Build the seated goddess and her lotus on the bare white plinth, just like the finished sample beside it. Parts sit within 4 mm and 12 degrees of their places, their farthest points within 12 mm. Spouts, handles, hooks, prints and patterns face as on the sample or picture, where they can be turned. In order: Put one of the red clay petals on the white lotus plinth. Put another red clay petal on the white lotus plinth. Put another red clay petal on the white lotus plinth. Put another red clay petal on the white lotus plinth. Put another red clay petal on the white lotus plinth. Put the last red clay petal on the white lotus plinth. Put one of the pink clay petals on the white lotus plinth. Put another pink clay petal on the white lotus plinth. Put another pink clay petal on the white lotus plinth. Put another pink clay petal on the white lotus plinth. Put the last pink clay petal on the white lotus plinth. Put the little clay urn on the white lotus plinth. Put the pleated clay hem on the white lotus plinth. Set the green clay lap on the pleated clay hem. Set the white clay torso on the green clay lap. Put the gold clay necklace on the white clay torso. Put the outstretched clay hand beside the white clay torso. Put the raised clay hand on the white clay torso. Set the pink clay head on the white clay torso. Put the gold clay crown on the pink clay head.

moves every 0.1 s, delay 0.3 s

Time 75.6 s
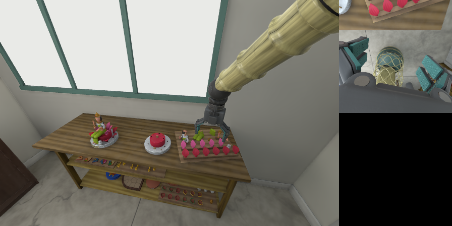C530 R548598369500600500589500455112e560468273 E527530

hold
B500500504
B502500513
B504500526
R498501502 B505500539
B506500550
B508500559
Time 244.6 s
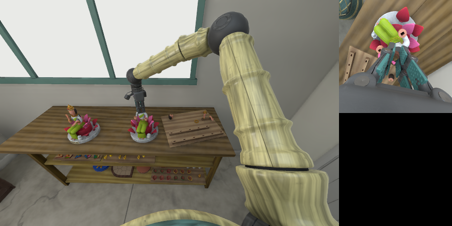C538 R450623419500600500456500590013e545512365 E481538

R500499499500497499500
R500499499500494499500
R500500499500493500500
R501500499500493500500
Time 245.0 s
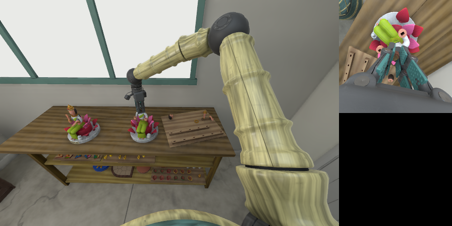C538 R450623419500600500455500589013e545512365 E481538

R501500499500494500500
R500499500500496500500
R500499500500498500500
hold
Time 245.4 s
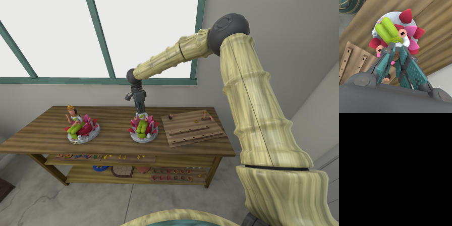C538 R450623418500600500446500584013e545513366 E481538

hold
hold
R499502499500499500500
R499504498
R499505499
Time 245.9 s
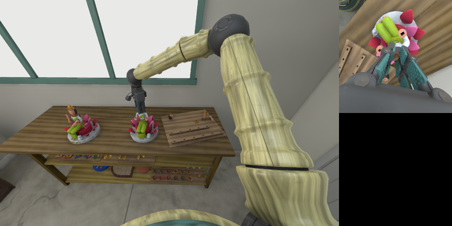C538 R450623418500600500444500583013e546513366 E481538

R500505499
R500505499
R500505499
R500505499
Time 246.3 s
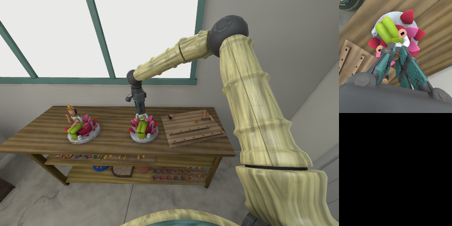C538 R450625418500600500443500582013e545514366 E481538

R500506499500501500500
R500506499
R500505499
R500505499e501506503
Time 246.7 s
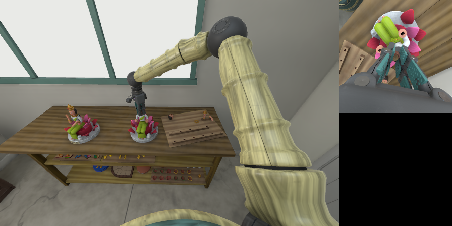C538 R450627418500600500443500582013e545515367 E481538

R500506499
R500509499
R499511499
R499500500
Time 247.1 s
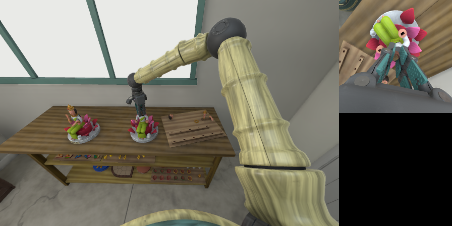C538 R450628418500600501444499583013e545516368 E481538

hold
hold
R500500499
hold
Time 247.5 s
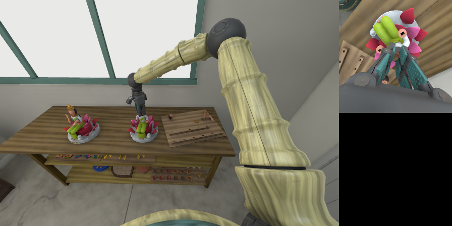C538 R450628418501600500444500583013e545515367 E481538

hold
R500500499500500500515
hold
hold
R499500500
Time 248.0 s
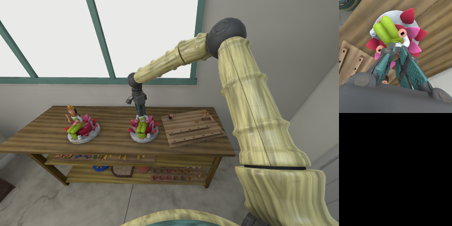C538 R450628418500600501444500583013e545515367 E481538

R500496500
R501484500
R509476502500500500523
R527477506500501500500
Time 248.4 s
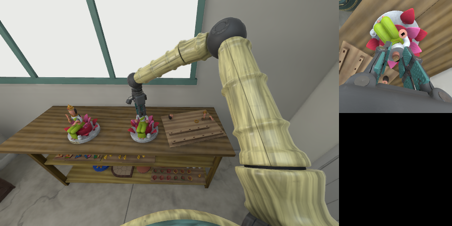C538 R450628418500600501444500583028e545515367 E481538

R544487512e539495497
R556504516499501500500e544504500
R560519516499502500500e543509501
R559524515e542511501
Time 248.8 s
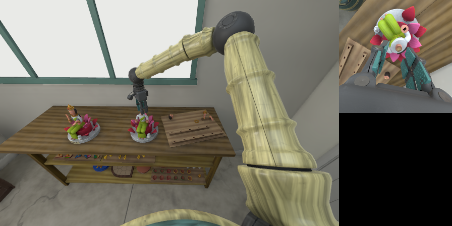C538 R458620420500600501445499583051e556511365 E481538

R559523515500501500500e541513501
R560524516500502499500e540515500
R560525516
R559525515500501500500
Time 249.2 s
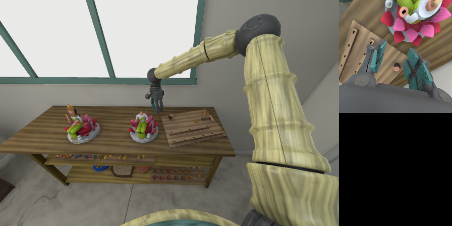C538 R480626426500600500446500584051e570514365 E481538

R559524515500501500500
R559523515500502499500e535518496
R559524516500502499500
R559525516
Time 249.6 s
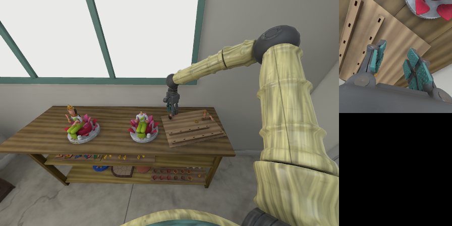C538 R507637433500600500448500585051e587521364 E481538

R555523514500501500500
R548519512e525517495
R539516510501501499500e520516497
R529515507
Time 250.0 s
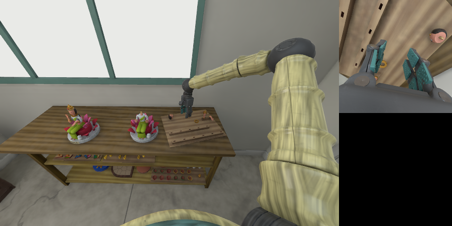C538 R536649441500600500450500587051e604531362 E481538

R519512505500501500500
R511508503
R506504501
R502502500
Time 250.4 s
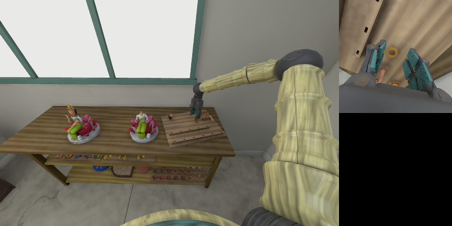C538 R551655446500600500451500587051e610536361 E481538

hold
hold
hold
R500507500
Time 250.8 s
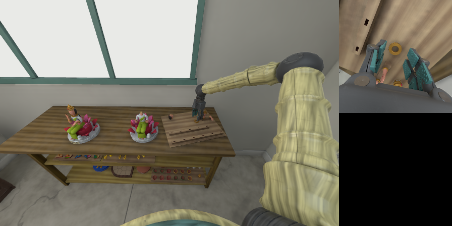C538 R554658447500600500452500587051e612538361 E481538

R500515500
R500520500
R500520500
R500516499
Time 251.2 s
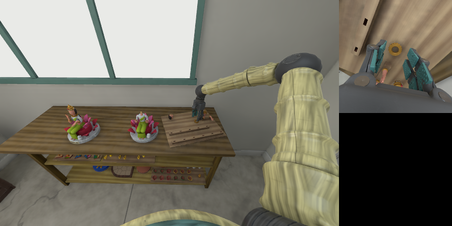C538 R555660447500600500452500588051e611538362 E481538

R499510499
R499505499
hold
R500499500
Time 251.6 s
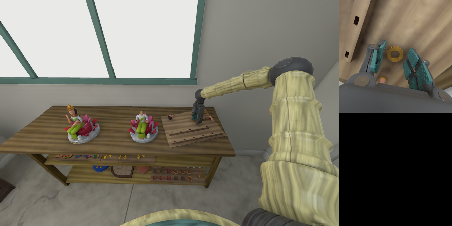C538 R555668447500600500452500587051e609542364 E481538

R500499500500500500472
hold
hold
hold
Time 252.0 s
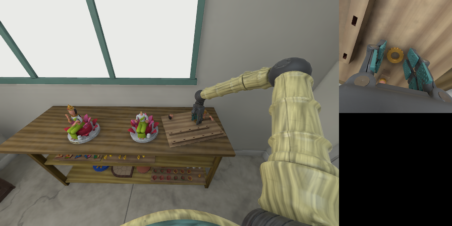C538 R555669447500600500452500587048e609543364 E481538

hold
hold
R497489499e502496497
R491477497e501488495
R476470493e493482497
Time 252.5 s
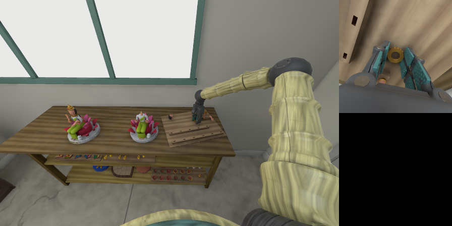C538 R555669447500600500452500587035e609542364 E481538

R460469490e484479500
R449471487500500499500e477479503
R444472485e473479504
R443473484e470479504
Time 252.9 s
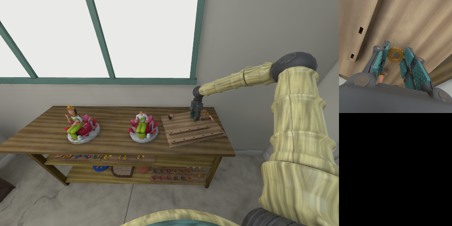C538 R547659445500600500452500588035e608538363 E481538

R443473485e469480504
R442474485e469481503
R442473485e467482503
R443473485e466483502
